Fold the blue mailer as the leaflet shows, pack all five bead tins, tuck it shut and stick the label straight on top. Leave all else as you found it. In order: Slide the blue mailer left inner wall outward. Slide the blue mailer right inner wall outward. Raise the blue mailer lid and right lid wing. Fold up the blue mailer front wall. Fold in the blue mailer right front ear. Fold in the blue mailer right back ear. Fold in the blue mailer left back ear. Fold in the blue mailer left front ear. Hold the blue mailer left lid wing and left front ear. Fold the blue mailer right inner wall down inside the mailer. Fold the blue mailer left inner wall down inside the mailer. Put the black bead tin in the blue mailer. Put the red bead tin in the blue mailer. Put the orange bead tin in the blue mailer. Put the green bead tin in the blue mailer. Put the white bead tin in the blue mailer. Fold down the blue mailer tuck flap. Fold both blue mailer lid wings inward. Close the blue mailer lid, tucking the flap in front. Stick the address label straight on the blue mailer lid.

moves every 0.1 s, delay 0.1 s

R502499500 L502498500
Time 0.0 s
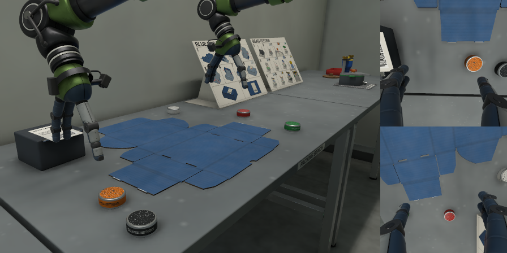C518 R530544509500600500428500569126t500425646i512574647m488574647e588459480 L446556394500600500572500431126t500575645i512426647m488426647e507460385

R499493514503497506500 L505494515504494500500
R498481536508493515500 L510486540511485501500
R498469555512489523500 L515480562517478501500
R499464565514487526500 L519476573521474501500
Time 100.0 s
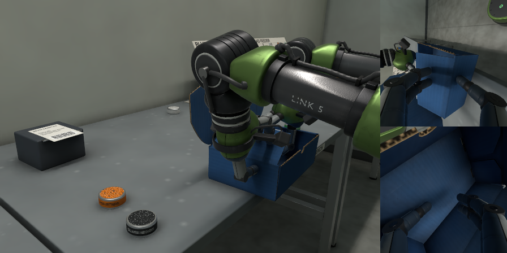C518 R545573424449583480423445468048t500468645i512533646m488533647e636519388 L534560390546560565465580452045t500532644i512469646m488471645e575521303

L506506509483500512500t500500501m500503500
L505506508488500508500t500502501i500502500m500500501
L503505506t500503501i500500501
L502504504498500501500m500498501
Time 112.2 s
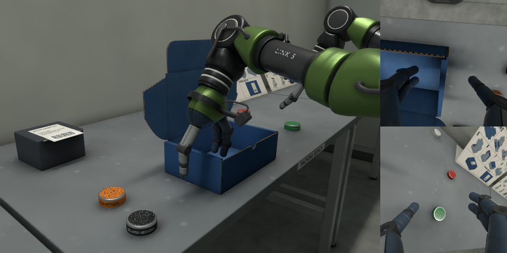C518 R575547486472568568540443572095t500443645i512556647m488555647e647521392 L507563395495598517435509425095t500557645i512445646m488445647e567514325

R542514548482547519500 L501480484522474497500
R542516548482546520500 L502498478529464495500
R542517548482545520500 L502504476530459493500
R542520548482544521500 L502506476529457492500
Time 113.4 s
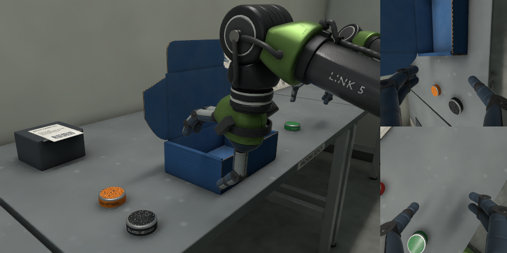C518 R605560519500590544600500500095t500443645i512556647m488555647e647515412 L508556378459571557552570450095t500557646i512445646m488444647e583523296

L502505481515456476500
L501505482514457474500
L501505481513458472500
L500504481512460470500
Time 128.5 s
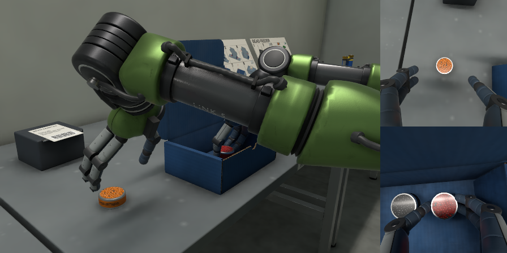C518 R522575435472593524565500576042t500470645i512529646m488530646e628522399 L470560374467590528564500577096t500557646i512444647m488444647e557522313

R501500500t500505499i500496499m500496499
Rt500499500i500501500m500501500
Rt500498500i500502500m500502500
Rt500497500i500503500m500503500
Rt500496500i500504500m500504500
Rt500489500i500510500m500512500
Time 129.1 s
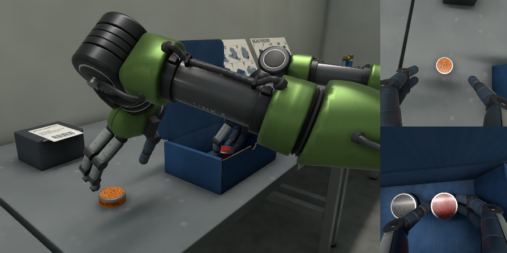C518 R522575435471593524565500576047t500467645i512531646m488532646e628522399 L470560374467590528564500577096t500557646i512444647m488444647e557522313

Rt500482500i500518500m500523500
Rt500480500i500521500m500531499
Rt500485500m500528498
Rm500520497
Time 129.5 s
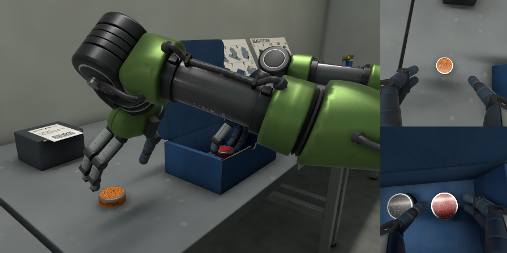C518 R522575435472593524565500576082t500451646i512548647m488552646e628522399 L470560374467590528564500577096t500557646i512444647m488444647e557522313

hold
Rt500499500m500505499
Rm500501500
Rm500497501
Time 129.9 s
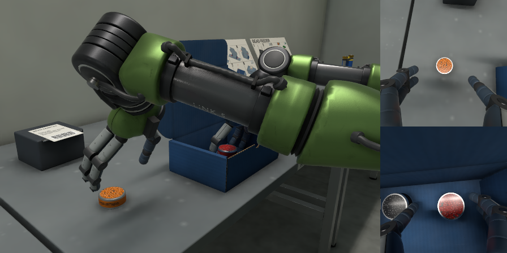C518 R522575435471593524565500576102t500443646i512556646m488569644e628522399 L470560374467590528564500577096t500557646i512444647m488444647e557522313

Rm500495501
R501497499m500490502
R502481498m500489502
R504461496501500501500m500492501
R510446494503500503500
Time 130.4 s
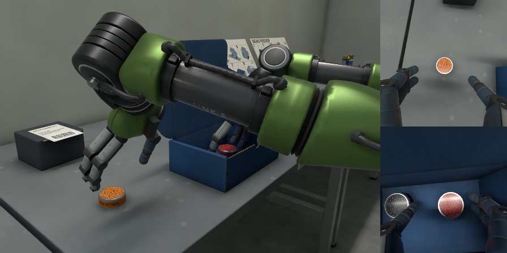C518 R523572434471593524564500576097t500443646i512556646m488559646e629522399 L470560374467590528564500577096t500557646i512444647m488444647e557522313

R519442494505500505500m500498500
R532456508504501505500
R545476529502502503500
R554494547501503501500
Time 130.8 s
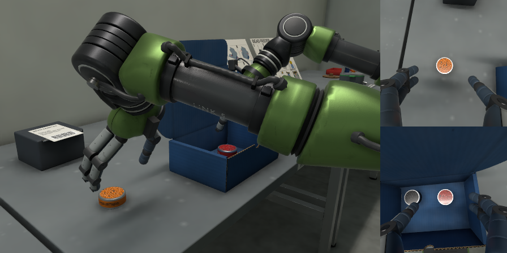C518 R529555435467590528565500576096t500443646i512556646m488556647e635523396 L470560374467590528564500577096t500557646i512444647m488444647e557522313

R557502555500504500500
R558505556500504499500
R559506556500504499500
R559506555501504499500
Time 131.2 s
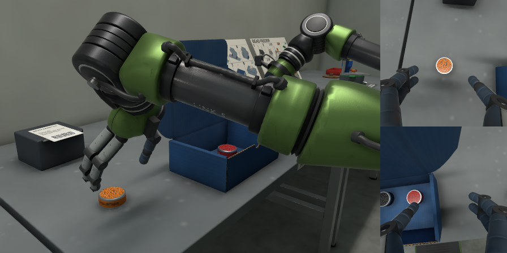C518 R548555453467590529568501574096t500443646i512556646m488556647e641523393 L470560374467590528564500577096t500557646i512444647m488444647e557522313

R560506555501505500500
R560506554501505500500
R561507554500505499500
R562508552500506499500
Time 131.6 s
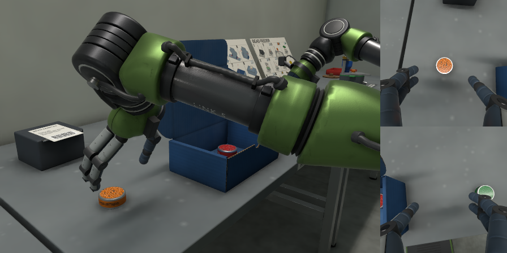C518 R568557471468590531571501570096t500443646i512556646m488556647e641523392 L470560374467590528564500577096t500557646i512444647m488444647e557522313

R562509550500506499500
R547507537501505499500
R527503521501503499500
hold
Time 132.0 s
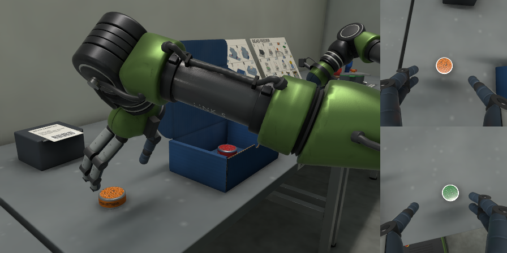C518 R587560487470590533575501566096t500443646i512556646m488556647e639523397 L470560374467590528564500577096t500557646i512444647m488444647e557522313

hold
hold
hold
B504500497
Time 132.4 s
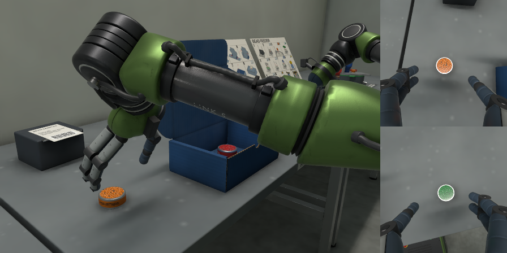C518 R588560488471590533576500565096t500443646i512556646m488556647e639523398 L470560374467590528564500577096t500557646i512444647m488444647e557522313

B511501493
B515501491
B510501494
hold
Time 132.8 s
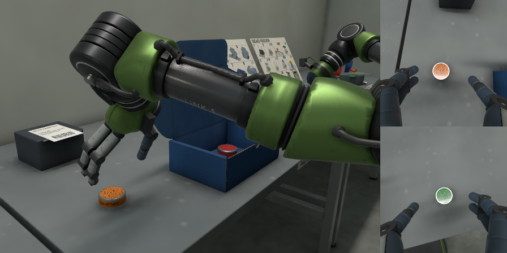C518 R587560491472590534577500564096t500443646i512556646m488556647e637523400 L468560379467590528565500576096t500557646i512444647m488444647e554522316

hold
L504496496501500501500
hold
hold
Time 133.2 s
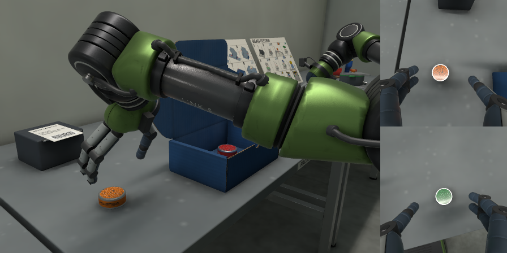C518 R588560491472590534577500564096t500443646i512556646m488556647e636523400 L468560379467590529565500576096t500557646i512444647m488444647e553522317

hold
L500500500
hold
hold
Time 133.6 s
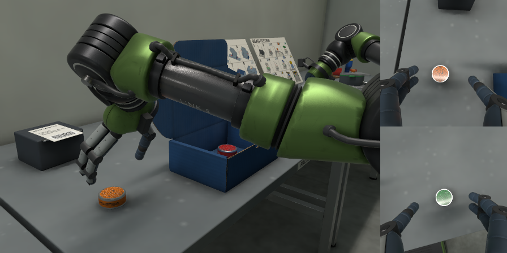C518 R587560491472590534577500564096t500443646i512556646m488556647e636523400 L467560380467590529565500576096t500557646i512444647m488444647e553522317

hold
hold
hold
R495517506497500498500t500507500i500492500m500492500 L495517501498500497500t500493500i500507500m500507500
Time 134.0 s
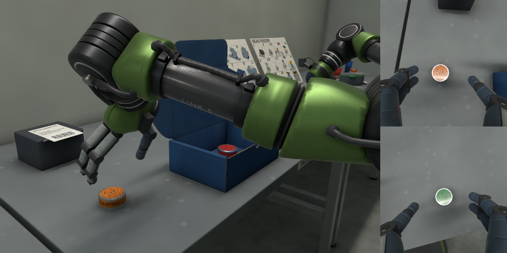C518 R587560491472590534577500564096t500443646i512556646m488556647e637523400 L468560380467590529565500576096t500557646i512444647m488444647e553522317

R491534511494500496500t500511500i500487500m500488500 L491534501495500495500t500489500i500512500m500512500
R491545510494500496500t500511500i500487500m500488500 L491545501495500495500t500489500i500512500m500512500
R495543506497500497500t500511500i500488500m500488500 L494543501t500489500i500512500m500512500
R499529501t500512500i500488500m500488500 L498529500t500489500i500512500m500512500
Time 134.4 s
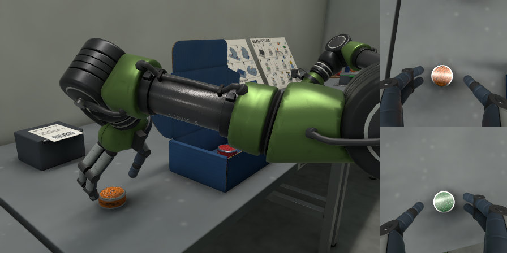C518 R585571494476593529577500564073t500454646i512543646m488545647e635522405 L465571380471593525565500576073t500546646i512456647m488455647e549521319

R501513499t500512500i500488500m500488500 Lt500488500i500512500m500512500
Rt500512500i500489500m500488500 Lt500488500i500512500m500512500
Rt500504499i500497500m500496500 Lt500496499i500503500m500505500
Rt500514496i500490498m500488498 Lt500486497i500511498m500513498
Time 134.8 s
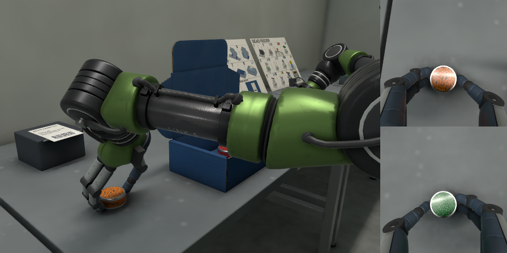C518 R585576494476593529577499564047t500467646i512530647m488533647e635522406 L465576380471593524565501576047t500532646i512469647m488467647e548521319

Rt500522493i500482496m500482496 Lt500478492i500517495m500519495
Rt500524492i500479494m500480495 Lt500477492i500520494m500520495
Rt500522493i500478494 Lt500479493i500520495m500519496
Rt500520494i500479494m500483496 Lt500481494i500519495m500518496
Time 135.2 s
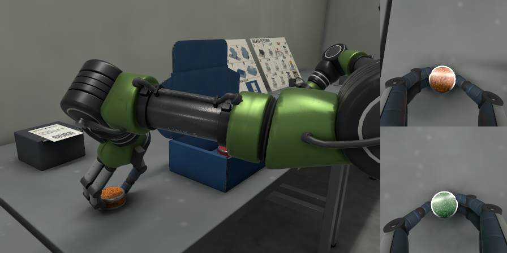C518 R585576494477593529577499564042t500471644i512530646m488530646e635522406 L465576380471593524565501576041t500528644i512470646m488469646e548521319

Rt500519495i500480495m500484497 Lt500482495m500517497
Rt500518495i500481495m500485497 Lt500483495i500518496
Ri500482495 Lm500516497
Rt500517495m500486497 Lt500484496i500517496
Rt500517496i500483496 Lm500515497
hold
Rt500516496 Lt500484496i500516496
Rm500487498 Lt500485496m500514497
hold
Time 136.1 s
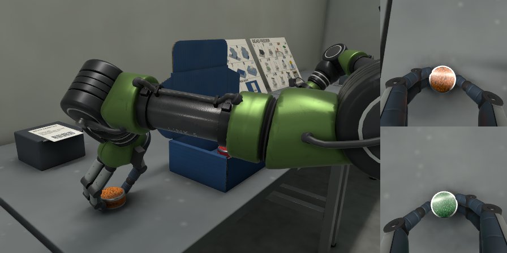C518 R585576494477593529577499564042t500470645i512530646m488529646e635522406 L465576380471593524565501576042t500529645i512470646m488469646e548521319

Li500515496
R500497499 L502497500
R500480499 L502480500
R500458500 L502458499
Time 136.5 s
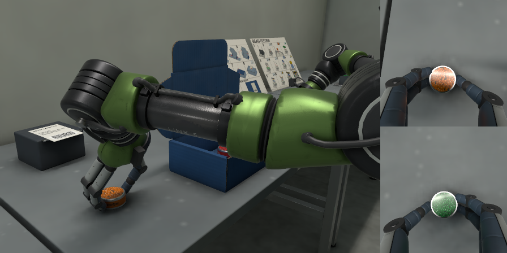C518 R585576494477593529577499564042t500470645i512530646m488529646e635522406 L465576380471593524565501576042t500529645i512470646m488470646e548521319

R500437500t500515496i500484496m500488497 L501437499
R501432499 L501432498
R501450499i500485496 L501450499
R501474499t500514497m500489498 L500473499
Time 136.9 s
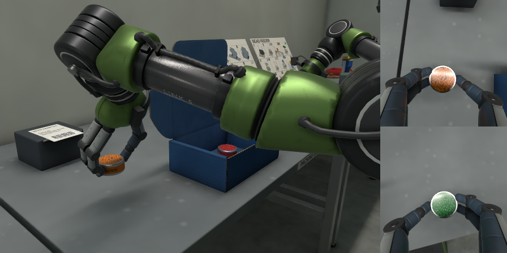C518 R585556494476593530577500564042t500470645i512530646m488529646e634522407 L465557380471593524565500576042t500529645i512470646m488470646e548521319

hold
hold
hold
hold
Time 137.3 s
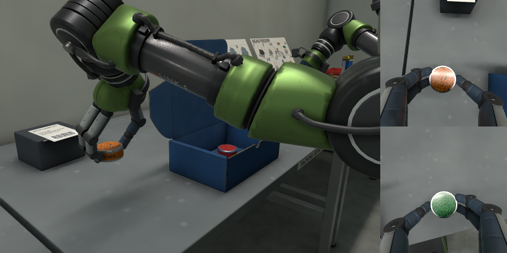C518 R585553494476593529577500564042t500470645i512529646m488529646e634522408 L465553380471593524565500576042t500529645i512470646m488470646e547521320

hold
L501500499
R501499500
hold
L501499499
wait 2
B497499499
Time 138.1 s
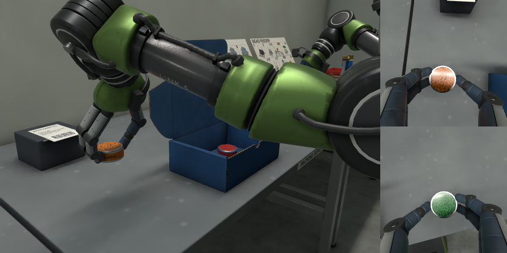C518 R585553494476593529577500564042t500470645i512529646m488529646e634522408 L465553380471593524565500576042t500529645i512470646m488470646e547521320

B489498497
B483497496
B486498497
hold
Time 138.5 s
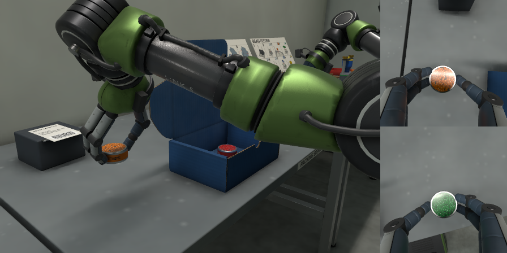C518 R588553493477593529578500563042t500470645i512529646m488529646e638522406 L468553379472593524566500575042t500529645i512470646m488470646e550521318

hold
L495503502
hold
hold
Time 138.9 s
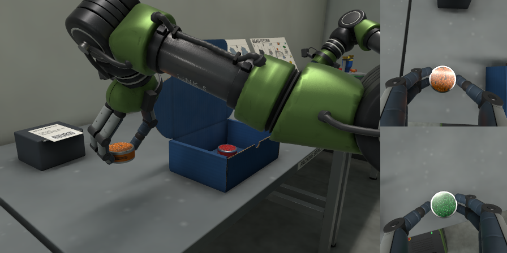C518 R591553492477593529578500563042t500470645i512529646m488529646e639522406 L470553378472593524566500575042t500529645i512470646m488470646e551521318

hold
hold
hold
hold
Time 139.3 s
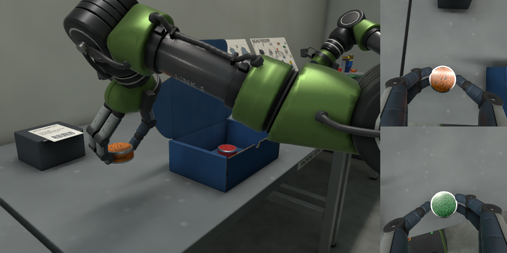C518 R591553492476593529578500563042t500470645i512529646m488529646e639522405 L470553378472593525566500575042t500529645i512470646m488470646e551521318

hold
hold
hold
L521499512501500501500
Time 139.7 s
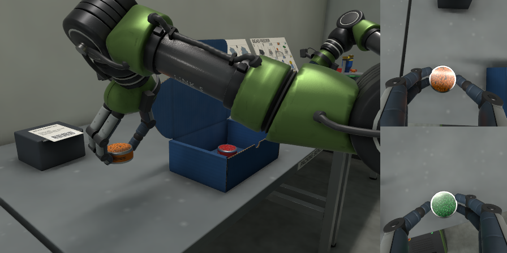C518 R590553492477593529578500563042t500470645i512529646m488529646e639522406 L470553378472593524566500575042t500529645i512470646m488470646e551521318

L541499526
L558500538501499502500
L562499540502499502500
L563499540
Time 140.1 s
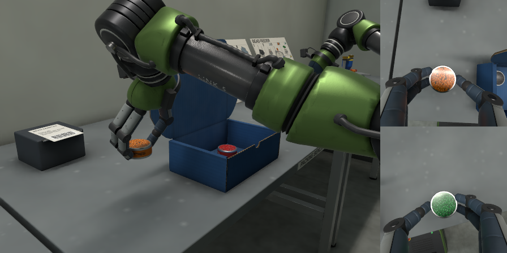C518 R590553492477593529578500563042t500470645i512529646m488529646e639522406 L480553385471592525566501575042t500529645i512470646m488470646e558522316

L562499539503500501500
L562500539502500501500
L562500540502499502500
L562499540502499502500t500486497i500516496m500513498
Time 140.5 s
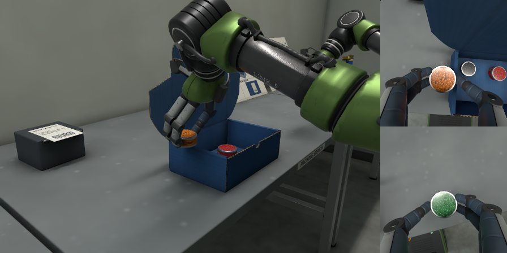C518 R591553492477593529578500563042t500470645i512529646m488529646e639522406 L501553399468591526565501576042t500529645i512470646m488470646e567523312

Rt500513497m500489497 L559499538503500501500
L542499526
L522500513502500500500
L506500502t500486496i500513496m500511497
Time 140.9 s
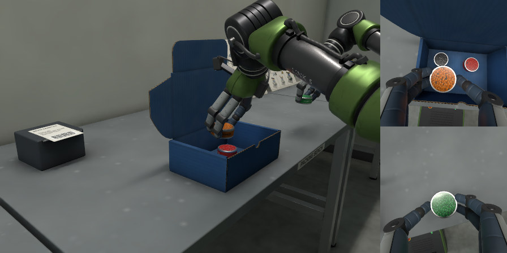C518 R591553492477593529578500563042t500470645i512529646m488529646e639522406 L520553413466590528564500577042t500530645i512471646m488470646e569523310

Lt500487497m500510498
hold
Li500512497
L500499499
